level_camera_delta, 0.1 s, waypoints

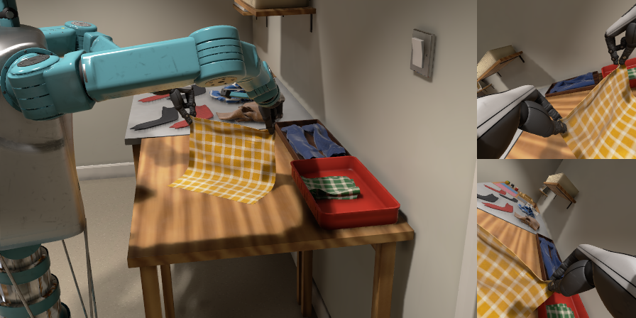R 71 437 1325, 2 97 25, 44 -24 86, 0, tips 13 41 125, 16 52 126, 6 45 63. L -148 435 1433, 32 95 -2, -67 21 -71, 0, tips 15 -39 126, 16 -53 126, 7 -45 63. Base. Camera 603, -1 37 93, 100 3 0

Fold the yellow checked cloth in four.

R509521518501500499501t503513496i502488496m500500500 L509522518498499498501t501486495i502513495m500500500 B500500500
